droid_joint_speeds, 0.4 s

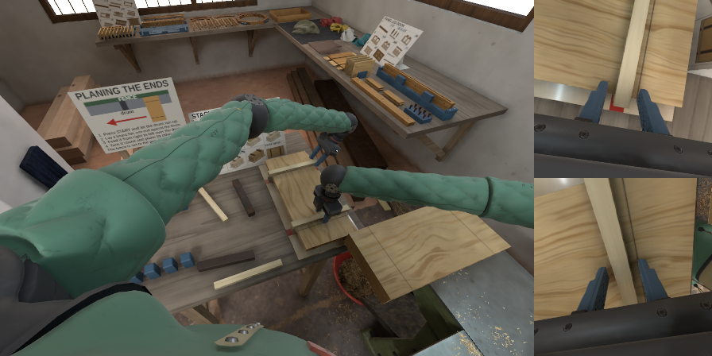R joints 71 35 -103 112 66 -75 -42, 618 -59 858, 0 0 -100, -83 -56 0, 42. L joints 78 0 -113 44 92 -97 -10, 899 8 861, -30 44 -85, 82 57 0, 42. Torso joints 824. Base. Head 16 49. Camera 143 18 1579, 63 18 -76, 27 -96 -1

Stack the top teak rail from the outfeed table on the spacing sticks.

[0.10, 0.34, 0.16, 0.28, 0.15, -0.18, 0.57, 0.00, 0.21, 0.10, 0.06, 0.63, -0.01, 0.09, -0.17, 0.00, -0.001, 0.000, 0.000, -0.002, 0.00, 0.00]
